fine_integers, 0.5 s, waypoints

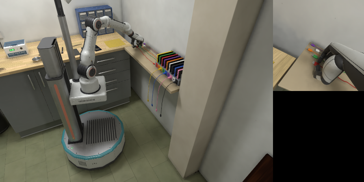R 556 478 916, 1 16 -99, 97 24 5, 1, tips 25 50 154, 26 82 156, 9 63 91, -14 58 81, -31 59 73. Base. Camera 232 -1282 1728, 14 78 -61, 98 -18 -1
55551,47803,91632,-18674,-24042,-1982,57,2453,5034,15449,2560,8187,15643,931,6256,9054,-1393,5838,8078,-3080,5908,7310,0,0,0

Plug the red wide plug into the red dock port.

55508,47562,93563,-18706,-24089,-1908,0,2755,6986,14448,2949,6329,14647,929,6263,9023,-1449,6157,7931,-3028,5910,7284,16,-20,0
